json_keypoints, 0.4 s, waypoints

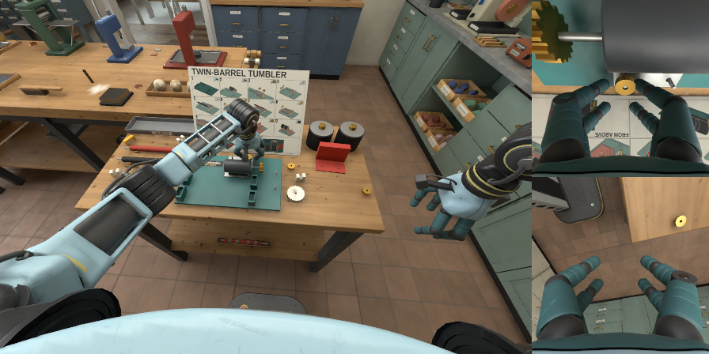R 330 -342 176, 0 0 -100, 98 -21 0, 52, tips 19 -34 131, 19 34 131, -19 34 131, -19 -34 131. L 621 102 41, 26 1 -97, -1 100 0, 30, tips 19 25 131, 19 -22 131, -19 -22 131, -19 21 131. Base. Camera 124 5 582, 58 5 -81, 8 -100 0
{"right": {"points": [330.1, -342.3, 295.7, 295.1, -334.9, 175.6, 365.7, -349.8, 175.8], "thumb": [18.6, -33.9, 130.6], "index": [18.6, 34.4, 131.3], "middle": [-18.6, 34.2, 131.4], "ring": [-18.6, -33.8, 131.2]}, "left": {"points": [589.2, 101.8, 156.8, 620.3, 127.7, 41.0, 620.9, 77.3, 40.9], "thumb": [18.8, 24.6, 131.2], "index": [18.6, -22.1, 130.9], "middle": [-18.6, -22.2, 130.7], "ring": [-18.6, 21.3, 130.7]}, "base": [0.0, 0.0, 0.000]}

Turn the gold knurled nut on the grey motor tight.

{"right": {"points": [331.5, -342.9, 295.0, 296.3, -335.5, 175.0, 367.1, -350.4, 175.1], "thumb": [18.6, -33.5, 130.1], "index": [18.6, 34.4, 130.9], "middle": [-18.6, 33.9, 130.5], "ring": [-18.6, -33.7, 130.7]}, "left": {"points": [575.5, 121.3, 156.8, 606.9, 145.6, 41.0, 607.3, 97.4, 41.0], "thumb": [18.6, 22.9, 130.9], "index": [18.6, -21.1, 130.7], "middle": [-18.6, -21.5, 130.6], "ring": [-18.6, 21.6, 130.5]}, "base": [0.2, -0.1, 0.000]}
